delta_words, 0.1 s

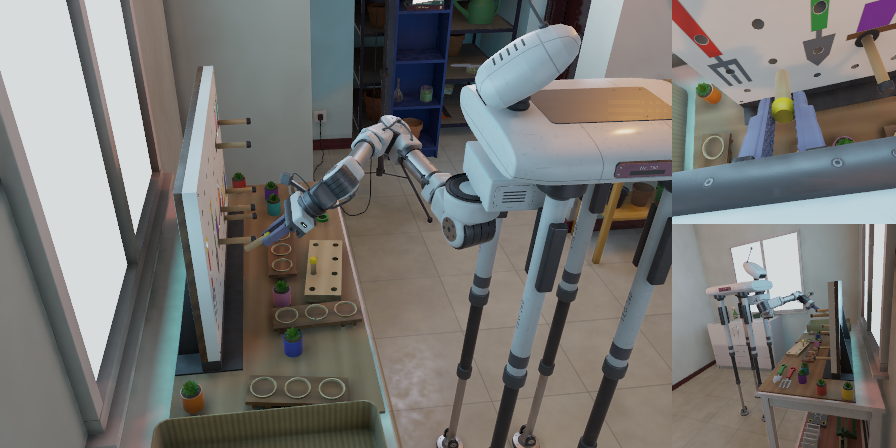R -159 826 1192, -77 63 -9, -12 0 99, 19. Base. Camera 1116, 0 55 83, 100 0 0

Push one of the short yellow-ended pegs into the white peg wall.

R left 15 up 21 near 40 tipnear 1 tipleft 9 close 19 B500500500
